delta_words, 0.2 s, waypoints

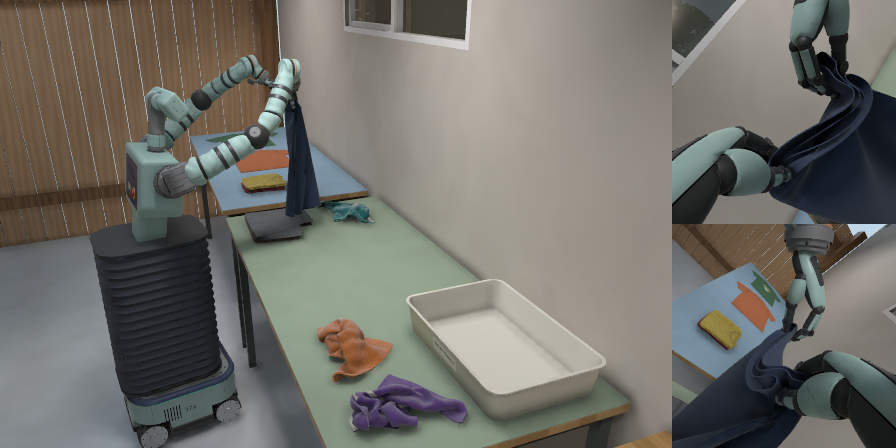R -178 426 2230, 10 99 11, -4 -11 99, 0, tips 16 52 100, 18 65 105, 3 62 105. L -239 428 2356, 17 98 5, -98 17 -6, 0, tips 13 -53 100, 18 -65 105, 4 -65 105. Base. Camera 939, -1 38 92, 100 3 0

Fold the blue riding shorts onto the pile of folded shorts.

R right 6 down 2 tipaway 1 ccw 2 tipright 4t501518489i500481496m500490496 L right 2 down 3 near 2 tipaway 1 ccw 2 tipright 4t504483489i499521495m500510497 B500500500
